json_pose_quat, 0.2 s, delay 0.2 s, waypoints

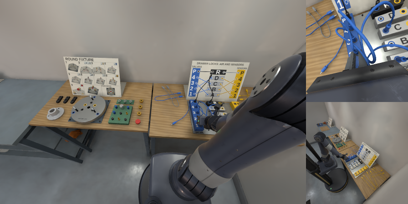R 380 -131 70, 62 0 -78, 0 -100 0, 12. Base. Camera 16 158 663, 63 4 -78, 6 -100 0
{"arm": {"position": [0.380, -0.131, 0.070], "rotation": [0.002, 0.944, -0.001, 0.329], "gripper": 0.012}, "base": [0.000, 0.000, 0.000]}

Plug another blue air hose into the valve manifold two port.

{"arm": {"position": [0.380, -0.131, 0.066], "rotation": [-0.001, 0.944, -0.002, 0.330], "gripper": 0.000}, "base": [0.000, 0.001, 0.000]}
